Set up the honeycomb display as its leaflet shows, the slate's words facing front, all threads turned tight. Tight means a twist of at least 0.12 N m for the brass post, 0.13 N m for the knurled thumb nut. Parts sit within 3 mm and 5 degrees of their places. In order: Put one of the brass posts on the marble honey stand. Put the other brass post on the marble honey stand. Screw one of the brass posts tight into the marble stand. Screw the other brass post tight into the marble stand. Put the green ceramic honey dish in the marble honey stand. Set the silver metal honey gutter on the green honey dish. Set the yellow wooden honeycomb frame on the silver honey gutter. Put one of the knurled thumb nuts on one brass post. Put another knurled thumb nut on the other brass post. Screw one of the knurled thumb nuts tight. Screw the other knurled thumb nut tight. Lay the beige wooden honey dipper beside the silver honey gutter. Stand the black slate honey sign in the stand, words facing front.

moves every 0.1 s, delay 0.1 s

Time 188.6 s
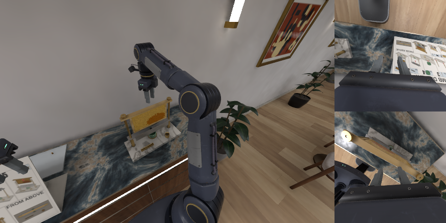C540 R476591378500600500534500594042e525549318 L380599286500600500415500448042e446539242

B504568521
B504571521
B504570521
B504567521
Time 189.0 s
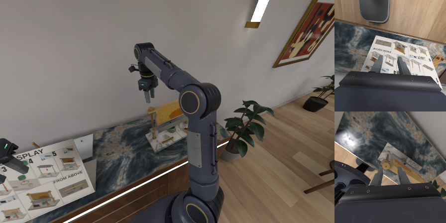C540 R477591378500600500534500594042e526549318 L380599287500600500415500448042e447539242

B504565520
B503560518
B503552516
B503545514
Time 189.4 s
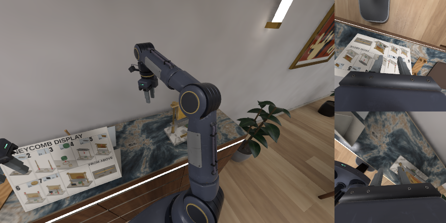C540 R477591378501600500534500594042e526549318 L380599287500600500415500448042e447539242

B502536511
B502528509
B501518506
B501508502
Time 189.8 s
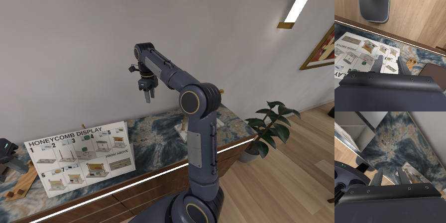C540 R477590379501600500534500594042e524549318 L380599287500600500415500448042e445539241

B501506501
B503512504
B506522507
R495499496 B509531510
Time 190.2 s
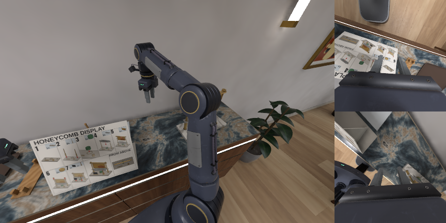C540 R476591378500600500534500594042e522549316 L379599287500600500415500448042e443539240

B512540512
B513547514
B515554516
B516559518
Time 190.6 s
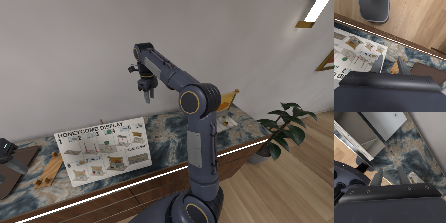C540 R476591378500600500534500594042e525549317 L379599287500600500415500448042e446539241

B517563520
B518567521
B518567521
B519568521
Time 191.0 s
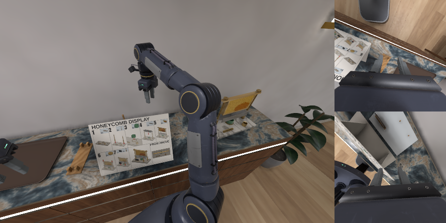C540 R476591378500600500534500594042e526549317 L380599287500600500415500448042e447539242

B518565520
B517563520
B516557518
B515553517
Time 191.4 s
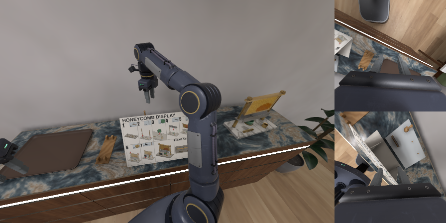C540 R477591378500600500534500594042e526549317 L380599287500600500415500448042e447539242

B513545514
B510538512
B508529509
B506521506
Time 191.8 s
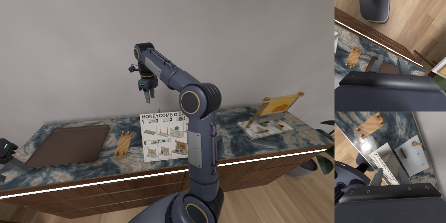C540 R477591378501600500534500594042e525549317 L380599287500600500415500448042e446539241

B503510503
hold
hold
hold
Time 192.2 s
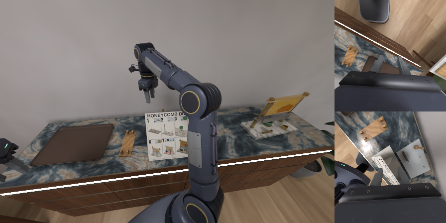C540 R477591378500600500534500594042e522549317 L380599287500600500415500448042e444539240

hold
hold
hold
hold
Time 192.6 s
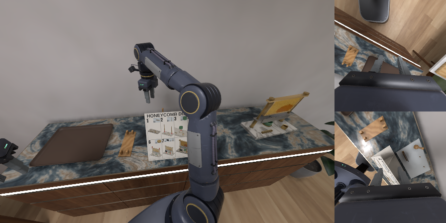C540 R477591378500600500534500594042e522549317 L380599287500600500415500448042e443539240

R503509506500491499500
R506519515499480497500
R509529526499469495500
R512535535500461495500
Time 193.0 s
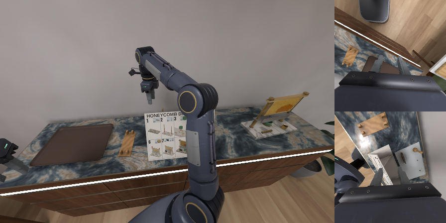C540 R478596383503600499516500599042e521550319 L380599287500600500415500448042e443539241

R514538539501457494500
R515537541502456494500
R514537542503456494500
R514538542504456495500
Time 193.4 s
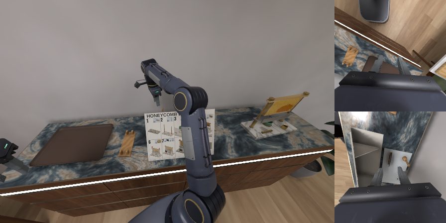C540 R484613400511599505454500589042e518558329 L380599287500600500415500448042e443539240

R512539541505455496500
R511540540506455496500
R508538535506459497500
R506536529506464498500
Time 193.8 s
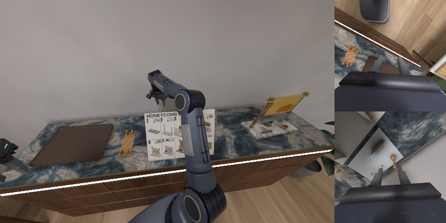C540 R489630418509598519410500543042e520565337 L380599286500600500415500448042e443539240

R503528520505476499500
R501519511503488500500
R500511504501495501500
R500507501
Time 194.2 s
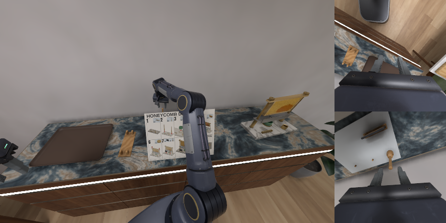C540 R490640425504597525401500515042e523570341 L380599286500600500415500448042e443539240

R500502500
R500500499
R500499499
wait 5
R499499498
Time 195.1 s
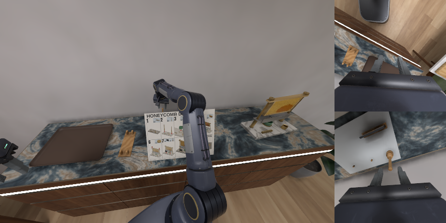C540 R490642426503597526401500513042e523571342 L380599286500600500415500448042e443539240

hold
hold
hold
R500508502
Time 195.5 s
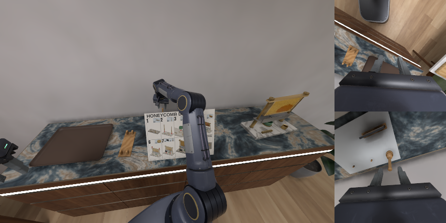C540 R490642426503597526401500513042e523571342 L380599286500600500415500448042e443539240

R501518504
R501524505
R501523505e500514510
R502520505
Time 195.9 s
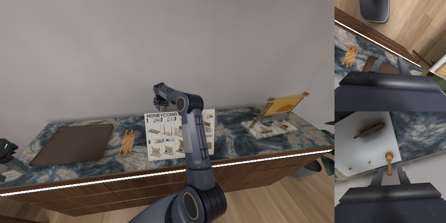C540 R490650428503597525401500513042e523574344 L380599286500600500415500448042e443539240

R502517504
R501510502
hold
hold
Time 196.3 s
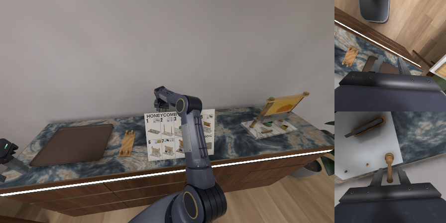C540 R490657430503597525401500513042e523578347 L380599286500600500415500448042e443539240

hold
R500499499500500499460
R500499499500500499460
R500499498500500500460
hold
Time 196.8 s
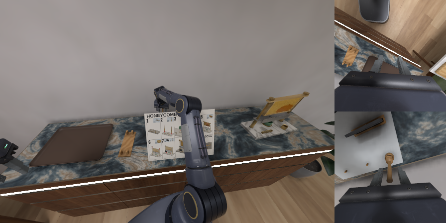C540 R490656430504597525401500513042e522579347 L380599286500600500415500448042e443539240

hold
R500499499500500500473
hold
hold
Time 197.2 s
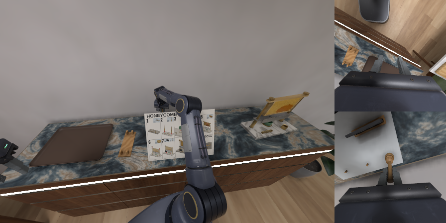C540 R490656430504597525401500513014e522578347 L380599286500600500415500448042e443539240

R500493499 L499500494500495500500
R500483498 L497500487500487500500
R495472493 L496499479500479500500
R488465484 L495499472500472500500
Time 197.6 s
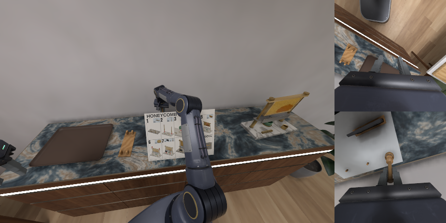C540 R490654430504597525401500513014e522577347 L379599284500600500420500441042e444539240

R481461475 L494500472500472500500
R478456469 L495500477500478500500e508502506
R474452466 L497499485500485500500
R474452464500500500500 L499499493
